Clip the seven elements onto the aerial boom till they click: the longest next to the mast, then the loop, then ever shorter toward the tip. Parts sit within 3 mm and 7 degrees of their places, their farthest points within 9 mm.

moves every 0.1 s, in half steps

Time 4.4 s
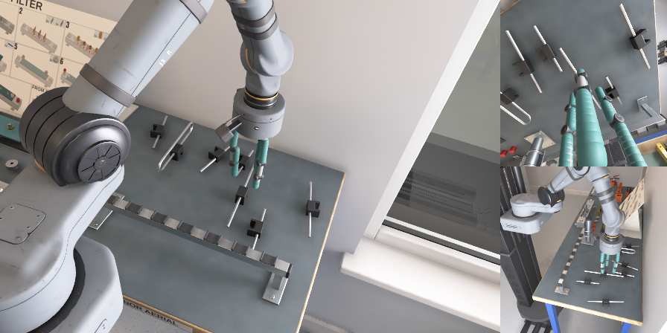C544 R521668416501600501600499493050e496546391

R495514488
hold
hold
hold
R500516496498500502500
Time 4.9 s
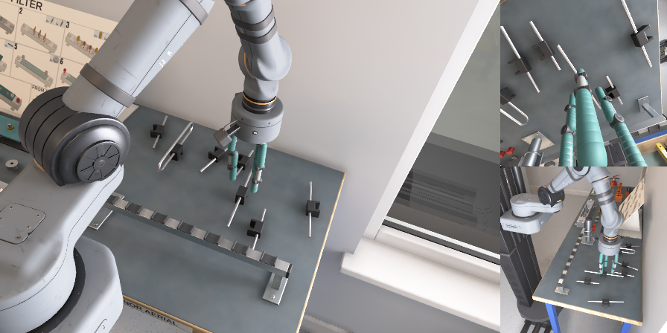C544 R520669416500600500600500493050e496547391

R499532494
R500540496
R500540500
R500530500
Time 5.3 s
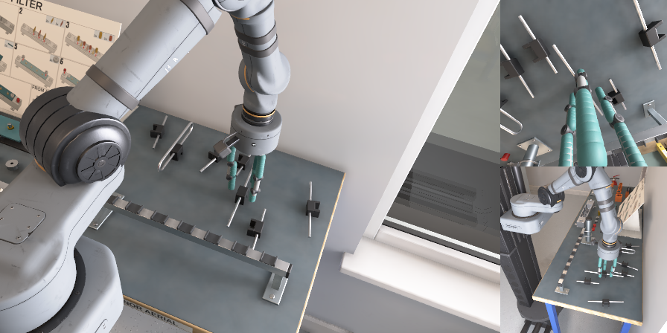C544 R520677415499600499600501493050e500552394

R500518500
hold
hold
hold
hold
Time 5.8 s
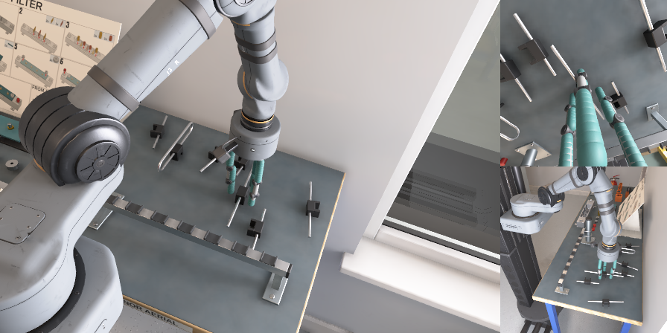C544 R520679415499600500600501493050e500554394

R500502500500500500460
R500504500500500500460
R500502500500500500460
R500500500500500500460
